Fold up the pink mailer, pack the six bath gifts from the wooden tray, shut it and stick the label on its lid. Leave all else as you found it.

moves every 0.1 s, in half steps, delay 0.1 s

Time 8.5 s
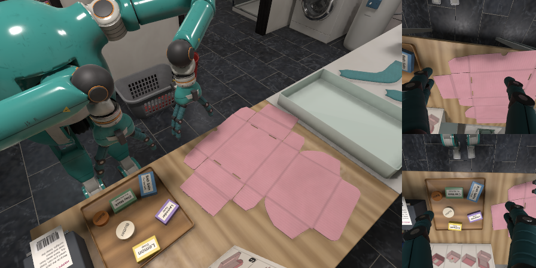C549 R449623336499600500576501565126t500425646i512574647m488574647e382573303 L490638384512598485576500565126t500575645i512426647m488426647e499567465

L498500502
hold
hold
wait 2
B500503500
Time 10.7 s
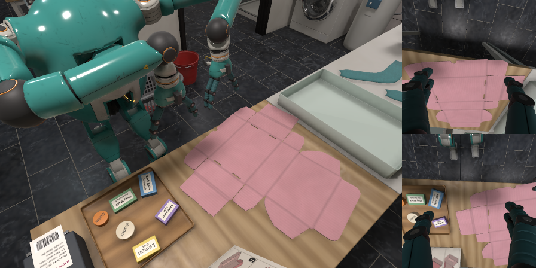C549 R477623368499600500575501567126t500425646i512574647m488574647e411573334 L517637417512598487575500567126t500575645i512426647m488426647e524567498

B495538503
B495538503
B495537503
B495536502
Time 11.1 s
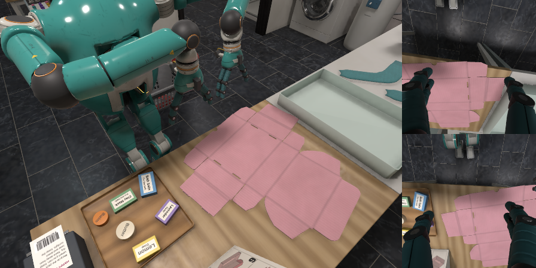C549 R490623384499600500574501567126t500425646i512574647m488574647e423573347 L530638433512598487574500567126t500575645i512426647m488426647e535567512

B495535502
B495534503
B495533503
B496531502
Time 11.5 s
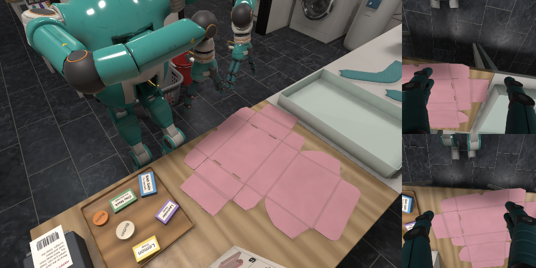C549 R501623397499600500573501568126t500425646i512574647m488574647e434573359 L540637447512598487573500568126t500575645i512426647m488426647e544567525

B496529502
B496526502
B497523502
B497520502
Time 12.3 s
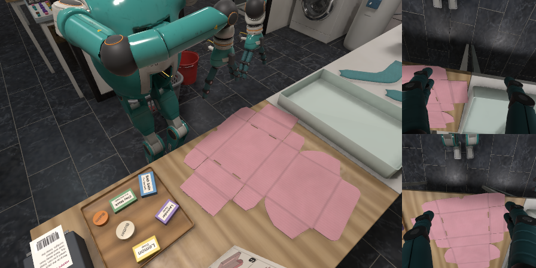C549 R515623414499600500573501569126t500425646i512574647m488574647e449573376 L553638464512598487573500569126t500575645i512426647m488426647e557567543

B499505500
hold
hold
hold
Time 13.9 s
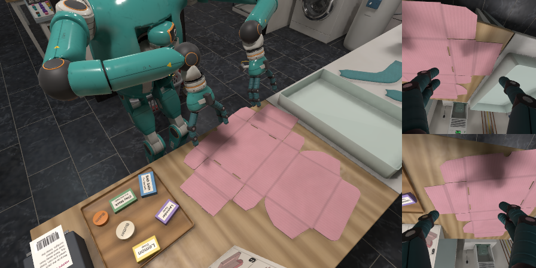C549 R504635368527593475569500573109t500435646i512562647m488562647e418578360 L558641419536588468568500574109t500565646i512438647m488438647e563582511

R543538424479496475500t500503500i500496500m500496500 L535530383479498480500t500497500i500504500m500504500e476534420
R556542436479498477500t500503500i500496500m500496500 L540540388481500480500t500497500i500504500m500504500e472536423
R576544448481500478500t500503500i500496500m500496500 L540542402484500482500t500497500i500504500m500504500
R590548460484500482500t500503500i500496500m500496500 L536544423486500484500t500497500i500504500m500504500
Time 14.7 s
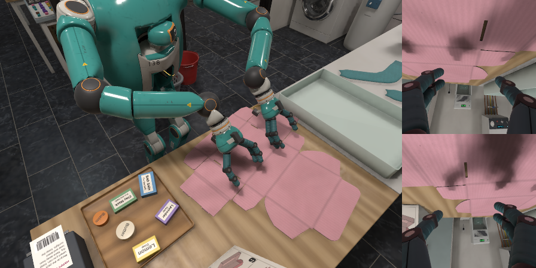C549 R534652345552572454566500575093t500443646i512553647m488553647e428594366 L572654382553570452567500574093t500557646i512447647m488447647e552597483

R531510502i500496500m500496500 Lt500496500i500504500m500504500
R510504503498500498500t500504500i500496500m500496500 L500502502t500496500i500505500m500505500
Rt500504500i500496500m500496500 Lt500496500i500505500m500505500
Rt500504500i500496500m500496500 Lt500496500i500505500m500505500
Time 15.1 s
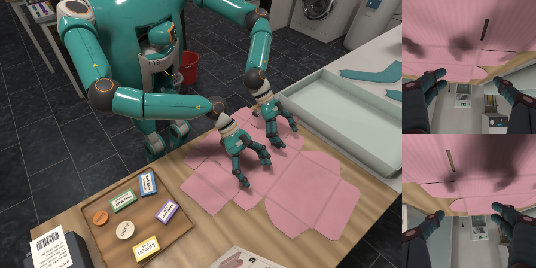C549 R539654345553569452567500574085t500447646i512549647m488549647e434598369 L572654382554569452567500574084t500553646i512452647m488452647e552598482

Rt500504500i500496500m500496500 Lt500496500i500505500m500505500
Rt500504500i500495500m500495500 Lt500496500i500505500m500505500
Rt500504500 Lt500496500i500505500m500505500
Rt500504500i500495500m500495500 Lt500496500i500505500m500505500
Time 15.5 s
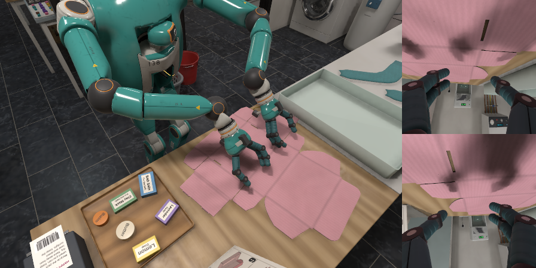C549 R539654345554569452567500574076t500451646i512544647m488544647e434598369 L572654382554569452567500574074t500548646i512457647m488457647e552598482

Ri500495500m500495500 Lt500496500i500505500m500505500
Rt500503500i500495500m500495500 Lt500496500i500505500m500505500
Rt500503500i500495500m500495500 Lt500496500i500505500m500505500
Rt500504500i500495500m500495500 Lt500496500i500505500m500505500
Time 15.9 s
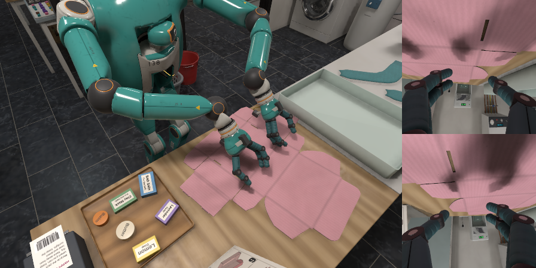C549 R539654345554569452567500574067t500455646i512539647m488539647e434598369 L572654382554569452567500574064t500544646i512463647m488463647e552598482

Rt500504500i500495500m500495500 Lt500496500i500505500m500505500
Rt500504500i500495500m500495500 Lt500495500i500505500m500505500
Rt500505500i500495500m500495500 Lt500495500i500505500m500505500
Rt500505500i500495500m500495500 Lt500495500i500505500m500505500
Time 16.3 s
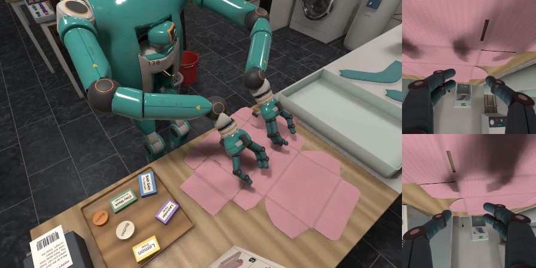C549 R539654345554569452567500574057t500459646i512533647m488533647e434598369 L572654382554569452567500574053t500539646i512468647m488468647e552598482

Rt500505500i500494500m500494500 Lt500495500i500505500m500505500
Rt500505500i500494500m500494500 Lt500495500i500506500m500506500
Rt500506500i500494500m500494500 Lt500494500i500506500m500506500
Rt500506500i500494500m500494500 Lt500494500i500506500m500506500
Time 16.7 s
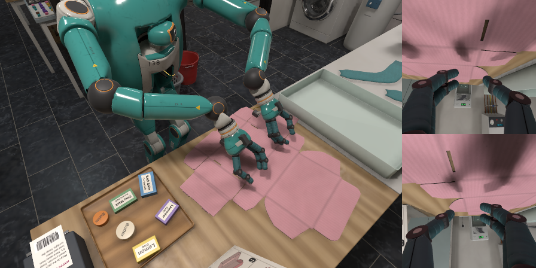C549 R539654345554569452567500574045t500465646i512527647m488527647e434598369 L572654382554569452567500574042t500533646i512474647m488474647e552598482

Rt500506500i500494500m500494500 Lt500494500i500506500m500506500
Rt500506500i500494500m500494500 Lt500494500i500506500m500506500
Rt500506500i500494500m500494500 Lt500494500i500506500m500506500
Rt500506500i500494500m500494500 Lt500494500i500506500m500506500
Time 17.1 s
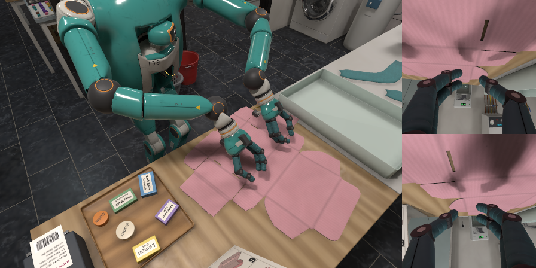C549 R539654345554569452567500574031t500472646i512520647m488520647e434598369 L572654382554569452567500574028t500526646i512481647m488481647e552598482

Rt500506500i500494500m500494500 Lt500494500i500506500m500506500
Rt500506500i500494500m500494500 Lt500494500i500506500m500506500
Rt500506500i500494500m500494500 Lt500494500i500506500m500506500
Rt500506500i500494500m500494500 Lt500494500i500506500m500506500
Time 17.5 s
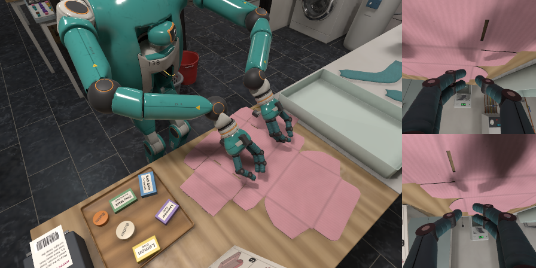C549 R539654345554569452567500574017t500479646i512514647m488514647e434598369 L572654382554569452567500574014t500519646i512488647m488488647e552598482

Rt500506500i500494500m500494500 Lt500494500i500506500m500506500
Rt500506499i500494499m500494499 Lt500494500i500506500m500506500
Rt500506499i500495499m500495499 Lt500494500
R498508498t500506500 L500508500t500494499
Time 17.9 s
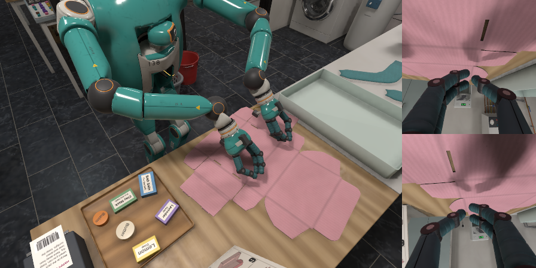C549 R539654345554569452567500574005t500485646i512508647m488508647e434598369 L572654382554569452567500574002t500513646i512493647m488493647e552598482

R496522497t500505500i500498500m500498500 L496522501t500494499
R496538497t500505500 L494538501t500491496i500507497m500507497
R498546496t500501499 L496546499t500481490i500516492m500516492
R500540500t500509496i500492497m500492497 L500540500t500476485i500520488m500520488
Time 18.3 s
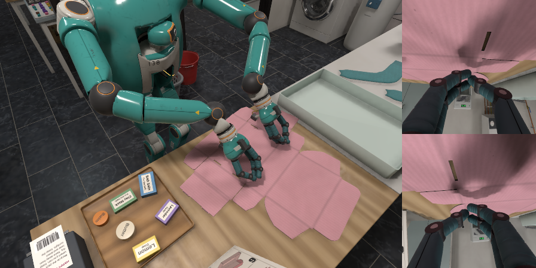C549 R538660344553569452567500574000t500492645i512505647m488505647e434600370 L571660382554569452567500574000t500506645i512497647m488497647e551600482

R500526500t500520489i500483492m500483492 L500526500t500475483i500521487m500521487
R494512503t500529481i500476486m500476486 L495514505t500477484i500519488m500519488
R487506510500502500500t500528480i500477485m500477485e491498495 L489514511502502502500t500475482i500520487m500521486
R480500517500504500500t500524484i500481488m500481488 L478512519502504502500m500520487
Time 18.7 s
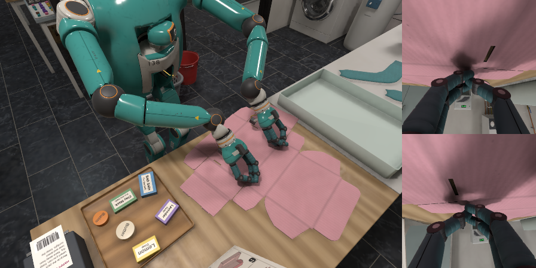C549 R538665344554569452567500574000t500497643i512500645m488500645e434604372 L571664382554568451567500574000t500501642i512501644m488501644e549603482

R471500522500506500500i500483489m500483489 L467512526502506502500i500519488
R460500531500508500500t500522484i500482489m500482489 L456508532502510502500t500479485i500516490m500518489e516500528
R449498539500508500500 L446506537500512502500i500516491e518498532
R443498542500510500500 L441508542500512500500e515502534
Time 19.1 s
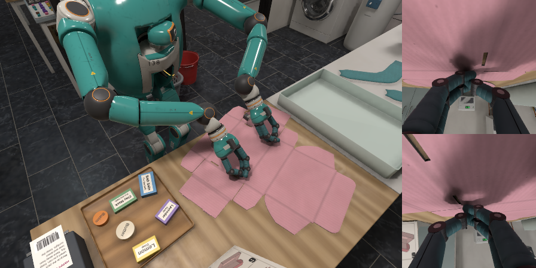C549 R531666350552569449570500571000t500501641i512497643m488497643e429604369 L565665386551569449571500571000t500498641i512505642m488503643e552603486

R441498542500510502500 L439508544502512502500
R441498544500510502500 L443508540502512502500
R443502544500512500500 L454508532502510502500
R450500537500510500500 L463508525502508502500
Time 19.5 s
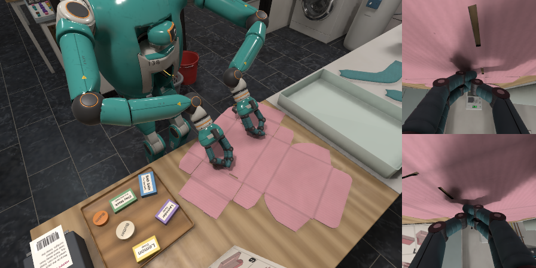C549 R518665359548570446575500566000t500501641i512497643m488497643e421606367 L553664394547569444577500564000t500498641i512506641m488503643e554604493

R458500532500508500500e485504496 L474508519500506502500
R469500524500506500500 L484494514
R478500517500504502500 L493472507
R487484510 L500464500
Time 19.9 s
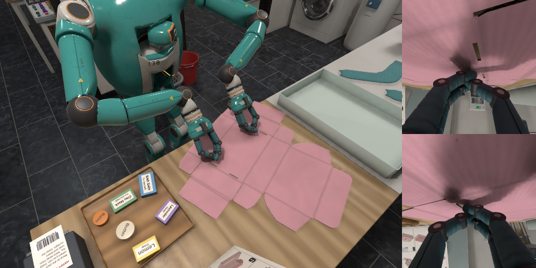C549 R508666367544569443579500561000t500501641i512497643m488497643e417608366 L546664399543569443580500561000t500498641i512506641m488503643e555604496

R495466505 L500482500t500480485
R500468500
R500484500 L500500500
hold
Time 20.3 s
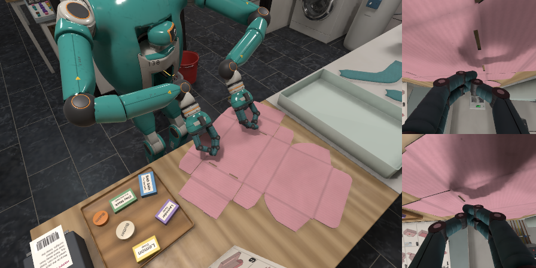C549 R507660368544570443579500561000t500501641i512497643m488497643e416606365 L546660398544569442580500561000t500498641i512506641m488503643e556602496

hold
R506502497 L504500498
R524500483500496500500 L519500488500494500500
R546500466500492500500 L534500480500490500500
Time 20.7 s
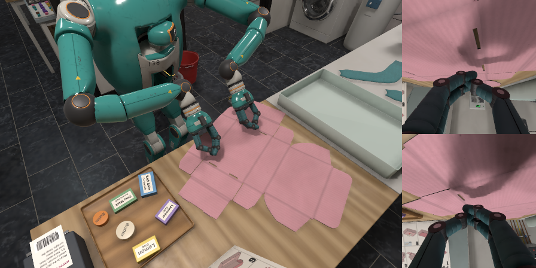C549 R508660367544570443579500561000t500501641i512497643m488497643e417605365 L547660398544569443579500561000t500498641i512506641m488503643e556602496

R568500449500488500500 L524500485502492500500
R585498437500482498500 L513500492502494500500
R590498434500476498500e539476507 L534500480500486500500
R587500436500474500500 L558500464500476500500
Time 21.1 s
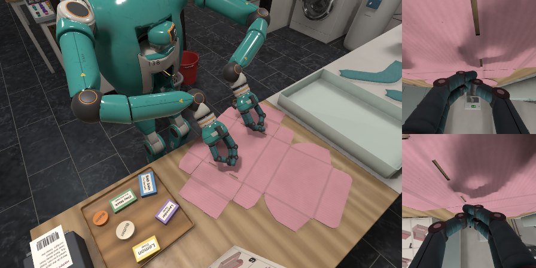C549 R524659355550569448572500569000t500501641i512497643m488497643e422603366 L553659395548570446575500566000t500498641i512506641m488503643e555601493

R566500449500474500500 L558500464500468500500e480498452
R540502469502474500500 L543504472500466500500
R518514484500482498500 L522514485500478500500
R505526495500492498500 L505526495500492498500
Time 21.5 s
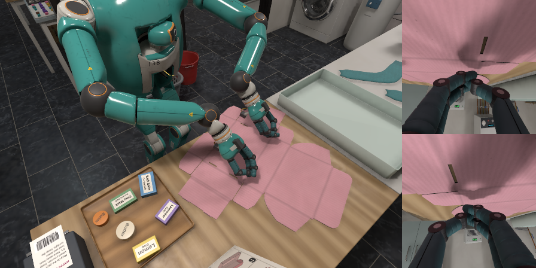C549 R536659346558570458558500581000t500501641i512497643m488497643e429599367 L564660388558570458558500581000t500498641i512506641m488503643e551602483

R500532502 L500530502
R500522502 L498522502500500500500
R492512503500502500500 L494512503500502500500
R483506508500504500500 L485508506500506500500
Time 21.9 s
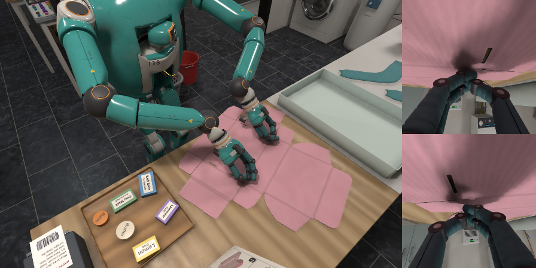C549 R536665346559569460556500583000t500501641i512497643m488497643e430602368 L564664388560569459557500582000t500498641i512506641m488503643e549605482

R470502514500508500500 L473508510500510502500
R460500519500512500500 L463508513500514502500
R449498525500514500500 L454506516500518502500
R439498530500516500500 L444508519500520502500
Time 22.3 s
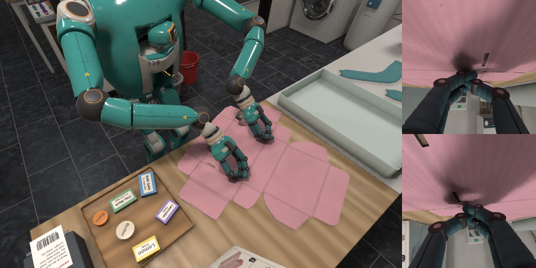C549 R529665349556569455562500578000t500501641i512497643m488497643e425604367 L559664389556569454563500577000t500498641i512507641m488503643e550605484

R436500534500516500500 L440508520502522502500
R436500534500518500500 L442508520502522502500i500513492
R436500532500518502500e471504494 L452508516500518500500e508498513
R438500532500516502500 L457508514500516502500
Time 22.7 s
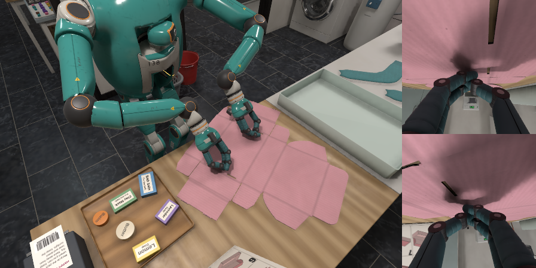C549 R516665356551569450571499571000t500501641i512497643m488497643e416607365 L548665393549569447573500568000t500498640i512507641m488503643e552606489

R447500527500514500500 L467508510500512502500
R456500520500512500500 L477504509500508502500
R468500516500510500500 L487484506
R479498511500506502500 L494466503502502502500
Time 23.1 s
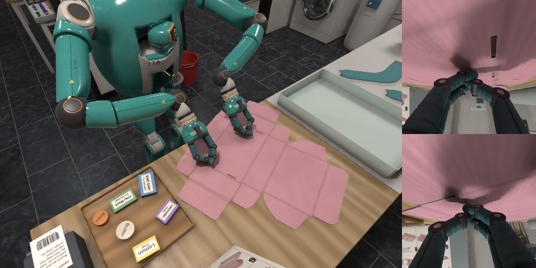C549 R503665363545569444578499562000t500501641i512497643m488497643e410608364 L541664395544569443579500561000t500498640i512507641m488503643e553605490

R491478505 L500470500
R496462502 L500490500
R500472502
hold
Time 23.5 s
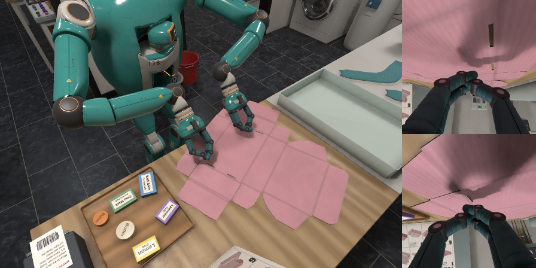C549 R501660364544570443579500561000t500501641i512497643m488497643e409606363 L540660395543570443580500560000t500498640i512507641m488503643e554602490

hold
hold
hold
R526500487500496500500 L524500495500494500500
R555500471500492500500 L541500489500488500500
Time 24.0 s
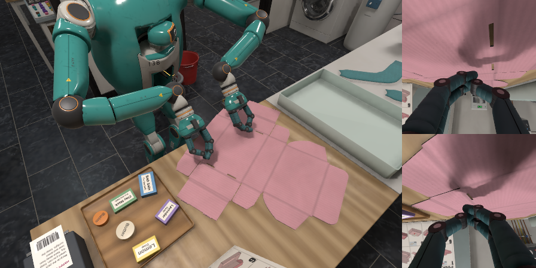C549 R501660364543570443580500561000t500501641i512497643m488497643e409606363 L540660395543570443580500560000t500498640i512507641m488503643e554602490

R581498457500486500500e541484505 L531500490500490500500
R598500447500480500500e551480507 L515500494500494500500
R604498444500474498500e554480511 L537498487500486500500
R598500447500470498500 L564500480500474500500
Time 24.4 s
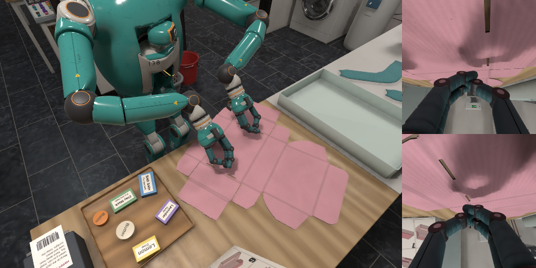C549 R521659353550570449571500570000t500501641i512497643m488497643e418603364 L548660393548570447574500567000t500498640i512507641m488503643e554602489

R573498458500470498500 L566498479500464500500
R545502474500474500500 L550504483500462500500
R523514487500482500500 L525514491500474498500
R507526495500490498500 L508528497
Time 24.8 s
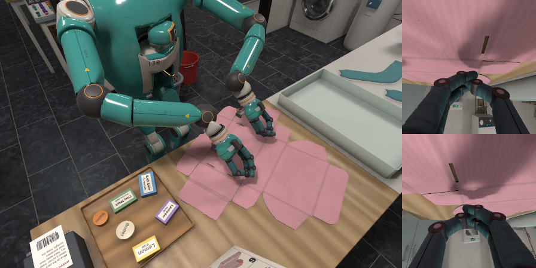C549 R534659346559570459557500582000t500501641i512497643m488497643e427600367 L560660389559570459557500582000t500498640i512507641m488503643e550603483

R500530500 L502532502500498500500
R498522500 L498522500
R490514503500502500500 L490510501500504500500
R481506509500504500500 L478508505500508500500
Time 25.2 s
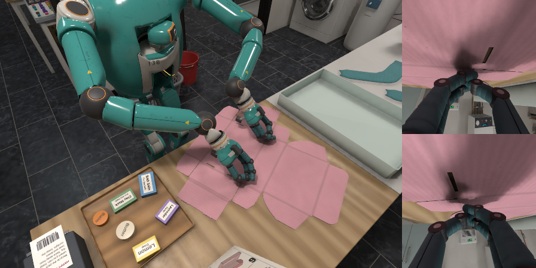C549 R535665346561569461554500584000t500501641i512497643m488497643e427602368 L561664389561569462553500585000t500498640i512508641m488503643e548606481

R472500514500508500500 L465508509500514500500
R460500517500512500500 L453508512500520502500e512498517
R447500523500516500500 L439506514500528502500e515496520
R437498528500518500500 L430508517500532502500e513500523
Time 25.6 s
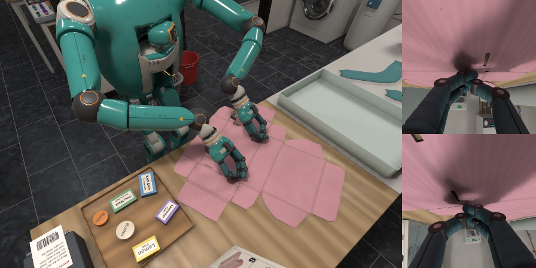C549 R527666349558569457560500580000t500501641i512497643m488497643e422604366 L553664390556569454563500577000t500498640i512508641m488503643e549605483

R435498531500518500500 L435508514500528502500
R433500531500520502500 L445508513500522502500
R433500529500520502500e467506496 L457508510500518502500
R437500528500520500500e471506496 L473504508502512502500
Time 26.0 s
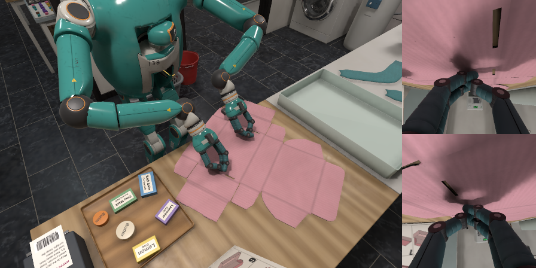C549 R512665356551570449571500571000t500501641i512497643m488497643e413607365 L541665393546569444577500564000t500498640i512508640m488503643e551605487

R445502525500516500500 L484484504502506502500
R454502520500514502500 L494466503
R467496512500510500500 L500468500
R477498511500506500500 L500490500500502500500
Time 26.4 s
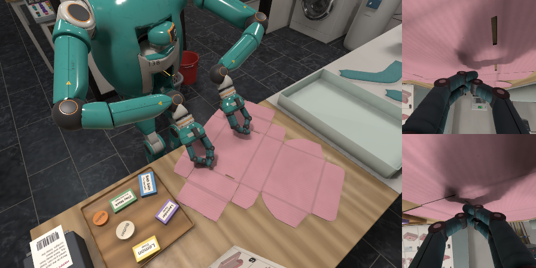C549 R501665361545569444578500562000t500501641i512497643m488497643e407609364 L538660393544570443579500561000t500498640i512507641m488503643e553603488

R489480506
R498462502
R500472500
hold
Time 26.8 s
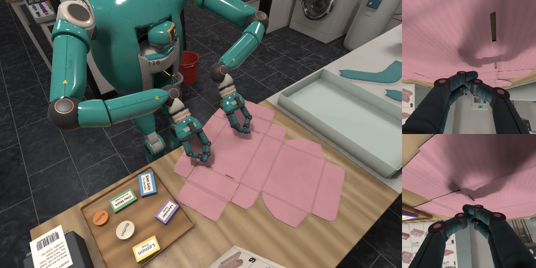C549 R499661362544569443580500561000t500501641i512497643m488497643e406607363 L538660393543570443580500560000t500498640i512507641m488503643e553602488

hold
hold
hold
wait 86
R510496483 L516496514504500499500
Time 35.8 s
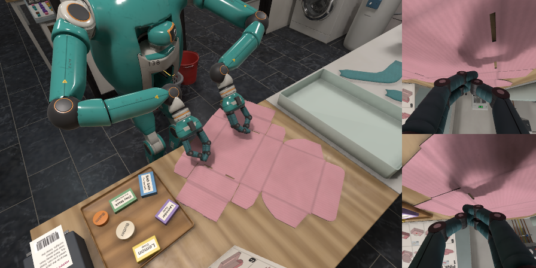C549 R499660362544569443580500561000t500501641i512497643m488497643e406607363 L538660393543570443580500560000t500498640i512507641m488503643e553602488

R521494461500498502500 L536492530508500501500
R531492442502496502500 L556490541512500502500
R539490426502496502500 L571490551518500502500e528454547
R543490410502494502500 L586492557523500503500e526448549
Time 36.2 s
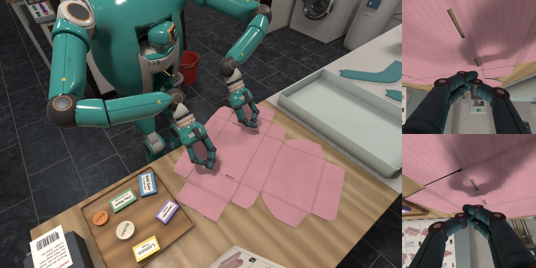C549 R504658352544570444579500562000t500501641i512497643m488497643e407605362 L547658401543574448580496560000t500498640i512507641m488503643e556598494

R546492399502494502500 L596496560525498505500e523452550
R540496400502494502500 L593502550523498503500e515464538
R534498407502492502500 L582512538518500502500
R527508412502494502500 L553532523
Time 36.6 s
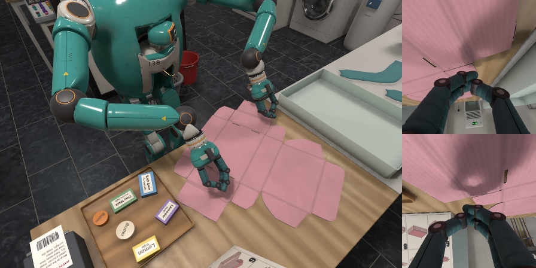C549 R513657330545572448576500565000t500501641i512497643m488497643e412600362 L568658413541583462580488559000t500498640i512507641m488503643e561588504

R520520423502496500500 L528548511
R514536450 L508542503
R505546479 L502522500
R499540496 L500510500
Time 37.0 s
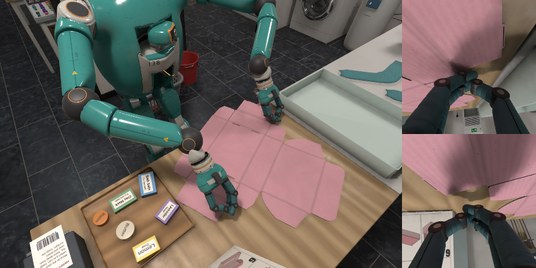C549 R517661317546573450574500567000t500501641i512497643m488497643e418600364 L573666415541584464580486559000t500498640i512507641m488503643e561591505

R500524500
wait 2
Ri500483489 L500508502
R500504500
hold
R498504500
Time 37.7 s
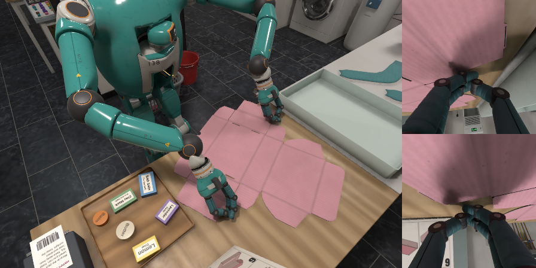C549 R517667316546573449574500567000t500501641i512496643m488497643e420603365 L573666415541584464580486559000t500498640i512508640m488503643e561592505

R494504503 L500506502
R489504506 L498502502
R481504510
R475502513e475492491 L496502502
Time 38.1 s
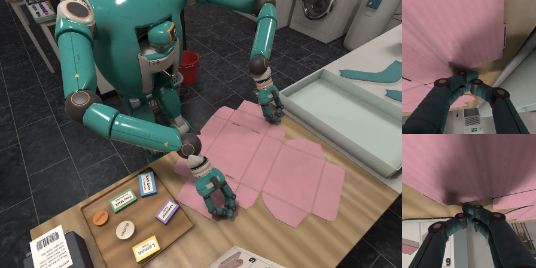C549 R515667317546573449574500567000t500501641i512496643m488497643e419603365 L573666415541584464580486559000t500498640i512508640m488503643e561592505

R468502516 L494502503
R462502521 L492504503
R457502528 L490504503
R453502530 L492504503
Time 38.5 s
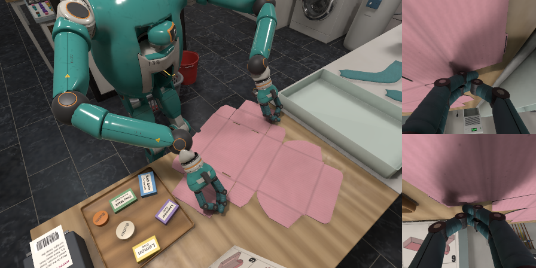C549 R508667321546573449574500567000t500501641i512496643m488497643e411602363 L572666415541584464580486559000t500498640i512508640m488503643e561591506

R452504532
R452504534500500502500
R452504536 L498504498
R453504538
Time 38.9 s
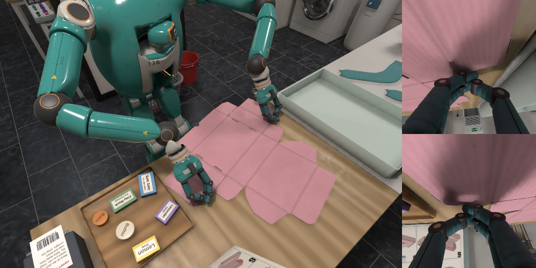C549 R500667328546573449574500567000t500501641i512496643m488497643e400602361 L572666415541584464580486559000t500498640i512508640m488503643e561592506

R455504540 L498502498
R457504540 L498502496
R461504539 L499502496
R464502537 L499502496
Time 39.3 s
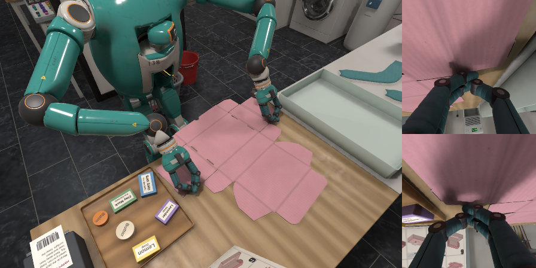C549 R489667337546573449574500567000t500501641i512496643m488497643e391602361 L571666415541584464580486559000t500498640i512508640m488503643e561592505

R468504534e476494499
R474504530
R481502523 L500502498
R484502518
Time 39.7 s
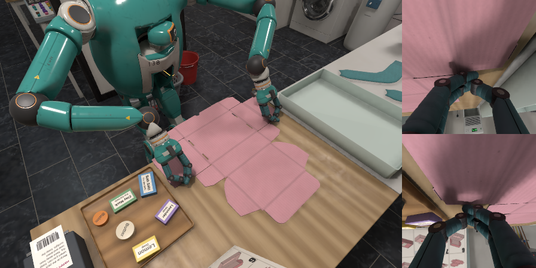C549 R483667344546573449574500567000t500501641i512496643m488497643e385601361 L571666415541584464580486559000t500498640i512508640m488503643e561592505

R491496509 L501496496
R500488502 L501486496
R504470498 L504470498t500481487i500511493m500517490
R502462498 L502462500t500482487m500516490
